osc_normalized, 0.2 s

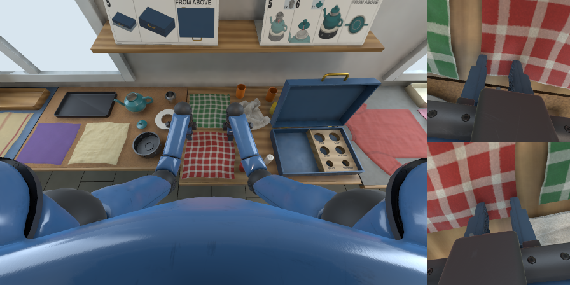R 528 -92 16, 0 0 -100, 100 0 0, 31. L 531 138 17, 0 0 -100, -100 0 0, 32. Base. Head 0 63. Camera 94 0 784, 45 0 -89, 0 -100 0

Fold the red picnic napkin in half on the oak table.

[0.002, 0.000, -0.012, 0.000, 0.000, 0.000, 0.33, 0.000, 0.000, -0.005, 0.000, 0.000, 0.000, 0.32, 0.000, 0.000, 0.000, 0.000, 0.000]
